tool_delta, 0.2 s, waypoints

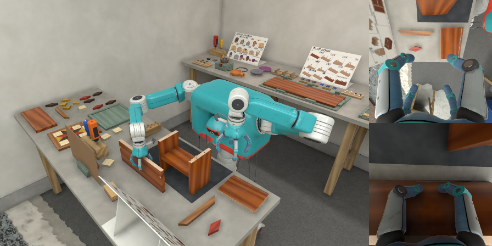R -235 893 1045, 0 100 0, 0 0 -100, 44, tips 0 -29 123, 29 0 123, 0 29 123, -28 0 123. L 175 621 808, -1 100 0, 2 0 100, 85, tips 0 49 123, 49 0 123, 0 -49 123, -50 0 123. Base. Camera 967, -1 52 85, 100 2 0

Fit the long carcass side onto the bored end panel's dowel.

R500500500500500500498t500503500i497500500m500498500r502500500 L500500501500500501499t500500500i500500500m500500500r501500500 B499500500
